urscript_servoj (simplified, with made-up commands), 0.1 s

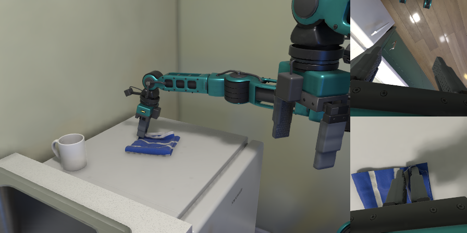R joints 91 59 -97 22 -82 73 -6, 490 -697 31, 22 -13 -97, -52 -85 0, 14. L joints 132 9 -91 85 -49 98 -101, 346 -29 289, 0 0 -100, 0 100 0, 94. Torso joints 123. Camera 650 329 511, -25 -89 -38, -96 28 -1
right: servoj([1.5836, 1.0324, -1.6918, 0.3826, -1.4355, 1.2809, -0.1096])
right: rq_move(218)
left: servoj([2.2991, 0.1524, -1.5892, 1.4893, -0.8565, 1.7112, -1.7579])
left: rq_move(0)
set_torso([0.123])

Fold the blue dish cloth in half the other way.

right: servoj([1.5802, 1.0501, -1.6938, 0.4177, -1.4397, 1.2677, -0.0928])
